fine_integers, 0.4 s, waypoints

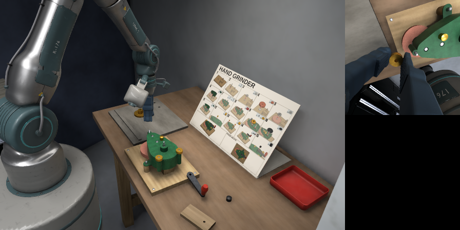R 478 -9 140, -11 -9 -99, -82 -56 14, 23. Base. Camera -213 -674 759, 66 52 -54, 62 -78 1
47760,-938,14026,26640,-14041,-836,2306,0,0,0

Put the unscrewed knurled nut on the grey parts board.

49785,2345,11110,18416,-24401,-1614,1030,8,-20,4
